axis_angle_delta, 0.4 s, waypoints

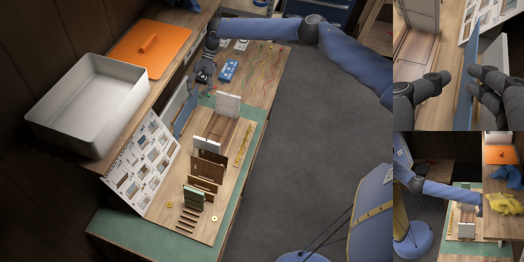R 958 -404 230, 1 66 -75, 97 18 17, 22, tips 0 -23 176, 15 21 178, -15 21 178. Base. Camera 467 570 1332, 28 -54 -79, -90 -44 -1

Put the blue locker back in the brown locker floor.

position: 4.1 1.8 -1.2; rotation: 0.31 0.80 -0.51 11.3; gripper: 2.2; thumb: 0.0 -0.1 0.1; index: 0.0 0.0 0.0; middle: 0.0 0.0 0.0
base: 0.0 0.0 0.0
